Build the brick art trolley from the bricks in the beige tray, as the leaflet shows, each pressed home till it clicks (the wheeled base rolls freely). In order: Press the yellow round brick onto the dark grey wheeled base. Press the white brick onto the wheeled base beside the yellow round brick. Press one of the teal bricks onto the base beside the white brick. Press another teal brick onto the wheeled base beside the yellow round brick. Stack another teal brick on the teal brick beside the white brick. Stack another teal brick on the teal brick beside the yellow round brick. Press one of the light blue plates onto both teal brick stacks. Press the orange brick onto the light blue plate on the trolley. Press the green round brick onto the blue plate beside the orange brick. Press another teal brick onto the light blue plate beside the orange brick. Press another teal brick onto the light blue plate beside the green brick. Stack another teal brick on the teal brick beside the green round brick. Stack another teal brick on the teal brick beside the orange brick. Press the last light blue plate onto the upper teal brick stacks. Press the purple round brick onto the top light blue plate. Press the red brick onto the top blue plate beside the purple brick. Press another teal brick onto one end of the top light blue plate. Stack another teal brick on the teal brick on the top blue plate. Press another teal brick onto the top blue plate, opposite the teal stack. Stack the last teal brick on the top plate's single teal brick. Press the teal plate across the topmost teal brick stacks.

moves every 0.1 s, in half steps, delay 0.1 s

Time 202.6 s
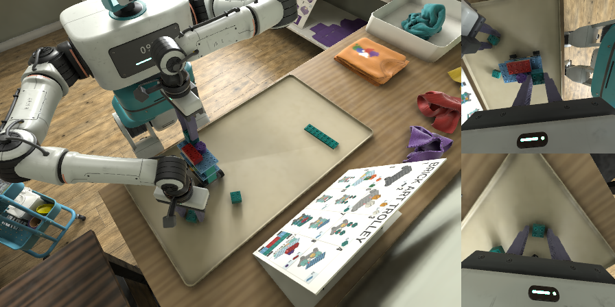C557 R465688313500600500403500524048e391603315 L465653364500600500436500577030e526584407

L498524499
R501502498500500500466 L497522501
L497518501
L498514499
L498512499
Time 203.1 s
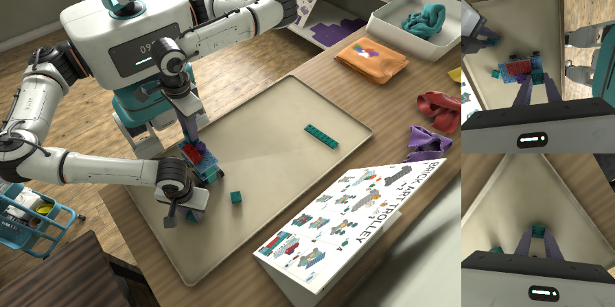C557 R465689313500600500403500524030e392604315 L464653364500600500436500577030e526585407

hold
hold
hold
R500500500
hold
hold
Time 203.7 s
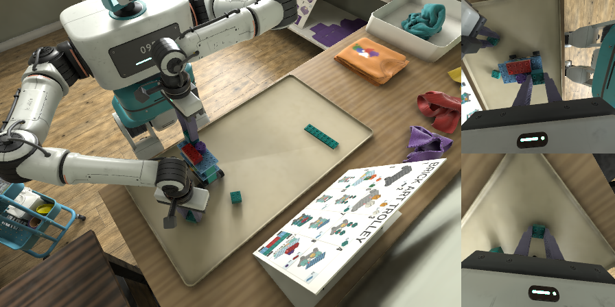C557 R465689313500600500403500524030e391604315 L464653364500600500436500577030e526585407

L498506499500500500518
L498502499
hold
hold
hold
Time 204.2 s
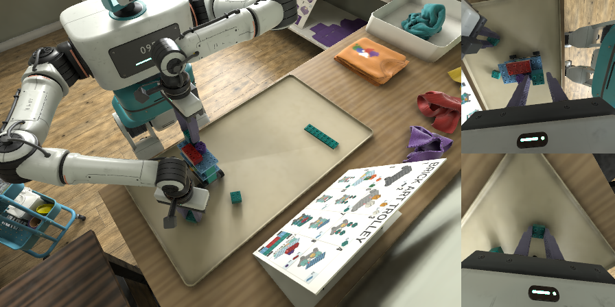C557 R465689313500600500403500524030e391604315 L464654364500600500436500577048e526585407

hold
L500498500
hold
hold
hold
L500486500
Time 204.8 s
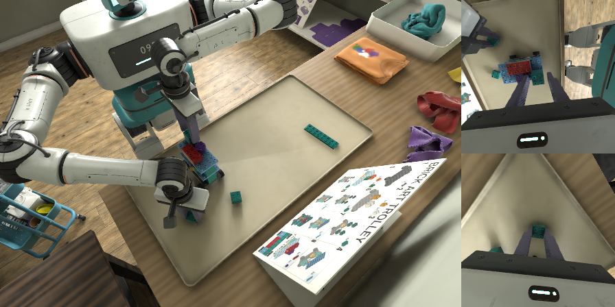C557 R465689313500600500403500524030e391604315 L464653364500600500436500577048e526585407

R500498500 L502472504
R500484500e499484502 L509466515
R502466501500498500500 L517470530
R507440511500488500500 L530486554
R509418523500478500500 L541508573e548500559
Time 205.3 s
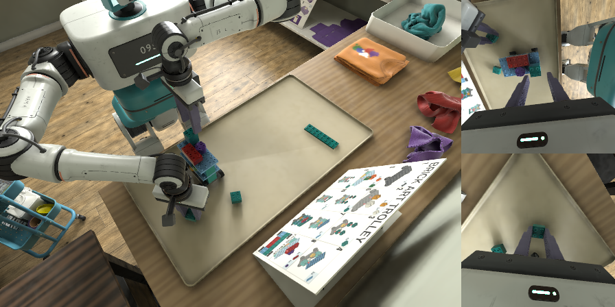C557 R465683313500600500403500523030e391601315 L467646369500600500436500577048e528582410

R516408534499470502500 L544530580
R519412541499466502500 L542546576
R522422544502466501500 L537562566
R523428545502464501500 L529572556
R523436545500464500500 L520572539
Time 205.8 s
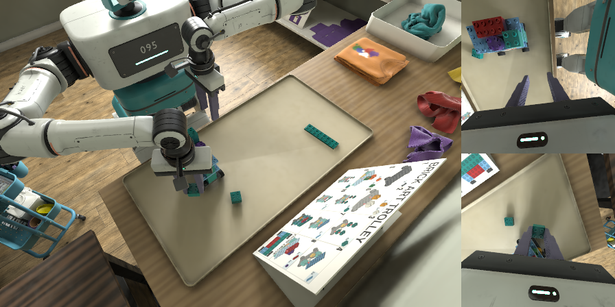C557 R470660324500600500400500492030e394591318 L478658389499600499436500577048e542587427

R522442547500464500500 L512564522
R522450547500464500500 L505546510
R523458545500464500500 L502528504e498508496
R522468544502466501500
R520478543502466501500
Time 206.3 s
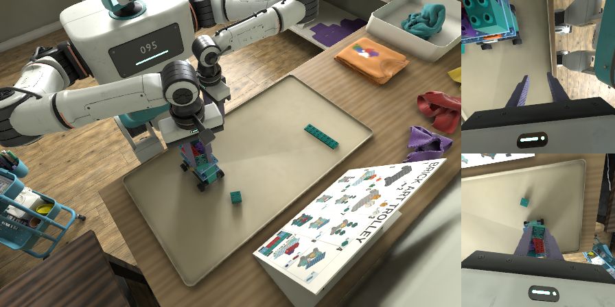C557 R476645337500600500409500458030e402584322 L480671393500600500436500577048e545595430

R517494537500470500500 L500500500
R514508530501474498500e516498508
R511526521501480498500
R507534511500488500500
R504530505500494500500
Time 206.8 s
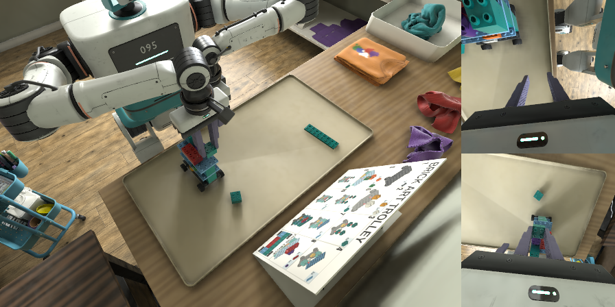C557 R480647345500600500422500437030e408584325 L480671393500600500436500577048e545595430

R501520503
R498510499
hold
hold
hold
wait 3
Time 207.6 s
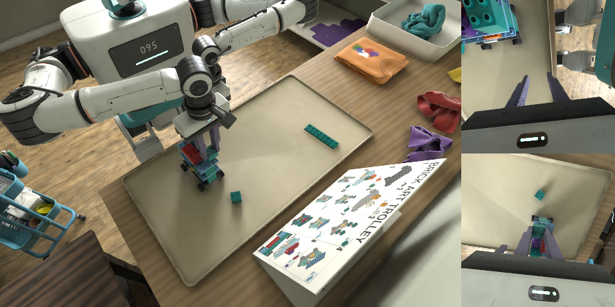C557 R480651345500600500423500436030e408586324 L480671393500600500436500577048e545595430

R502512501
R502524501
R500526500
R496522500
R494516501
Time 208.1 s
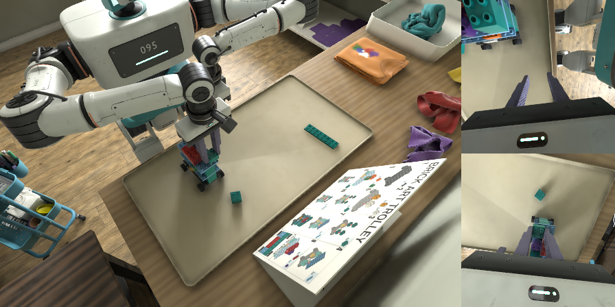C557 R480655345500600500423500436030e409588324 L480671393500600500436500577048e545595430

R497510501
R500506500500502500500
R500506500
R500512500500500500500
R499522502
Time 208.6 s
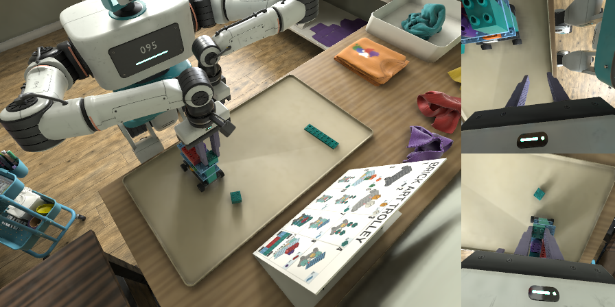C557 R480657345500600500422500437030e408589323 L480671393500600500436500577048e545595430

R499524502
R498522499
R498518499
R497514501
R497512501
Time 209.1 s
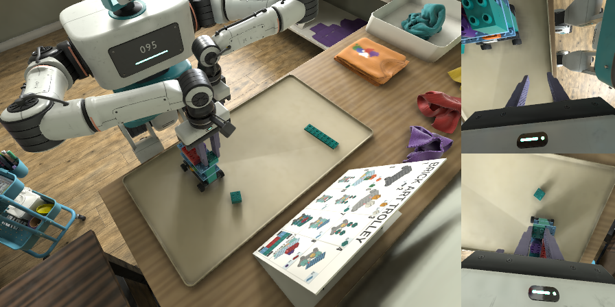C557 R480658345500600500423500437030e408590323 L480671393500600500436500577048e545595430

hold
R498512499
hold
R498512499500500500518
R498508499
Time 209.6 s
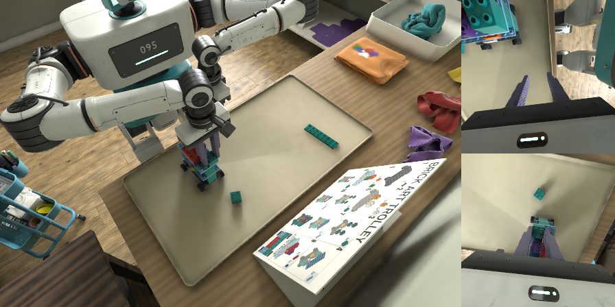C557 R480658345500600500423500437030e408590323 L480671393500600500436500577048e545595430

R498502499
hold
hold
hold
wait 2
R500494500 L515502498500496500500
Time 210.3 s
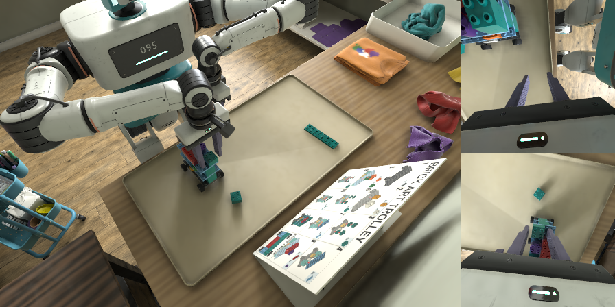C557 R480659345500600500423500437048e408590323 L480671393500600500436500577048e545595430

R500490500 L535502496500490500500
R502482501 L561504496500482500500
R503474499 L581506495500474500500
R505472496500504500500 L591506494500468500500
R508476491500510500500 L591506494501464498500
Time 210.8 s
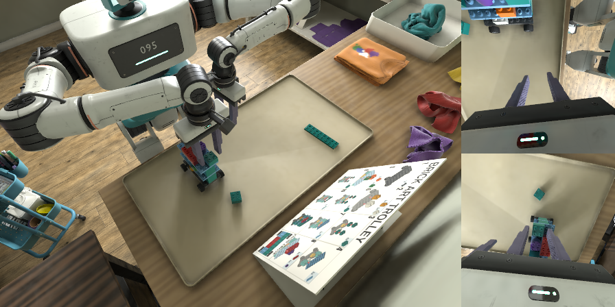C557 R480655345500600500423500437048e408588323 L493672392499600500426500568048e550598442

R513482487500514500500 L584506494501464498500
R518486483500516500500 L581506495499466497500
R520492480500516500500 L579506495499466497500e503504540
R524498477500518500500 L575504493500464500500e502502534
R525506476500518500500 L573504494500464500500e500502526
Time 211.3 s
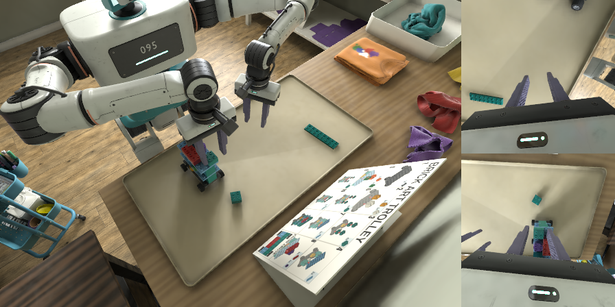C557 R484650341500600500415500447048e410587325 L517674391500600500408500539048e552601457

R525512476500518500500 L571506495499464497500
R524518477500518500500 L570506494499464497500
R524524477498520499500 L567506495500466500500
R525532476498520499500 L567506495500466500500
R524538477500518500500 L564506496501464498500
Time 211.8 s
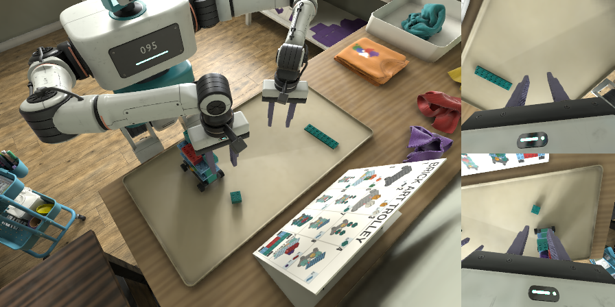C557 R491655334500600500406500465048e417591328 L538675389499600500400499503048e552603463

R522546481500516500500 L563506495499464497500
R518548483498514499500 L563508495498466499500
R513550487498510499500 L561508496500466500500
R510552488498510499500e511520502 L559508497501464498500
R508550491500508500500 L555508495499464497500
